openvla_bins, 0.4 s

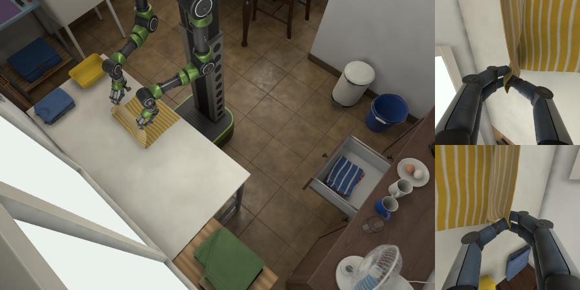R -580 -246 1706, -26 82 50, -39 38 -84, 0, tips 0 -3 141, 12 5 144, -12 6 145. L -414 -103 1634, -49 63 60, 69 -13 71, 0, tips 0 2 140, 12 -5 144, -12 -6 145. Base. Camera 1827, -3 -42 -91

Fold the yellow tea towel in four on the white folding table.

155 107 148 122 126 130 0 128 128 128 128 128 128 128 128 128 155 107 147 125 123 130 0 128 128 128 128 128 128 128 128 128 128 128 128
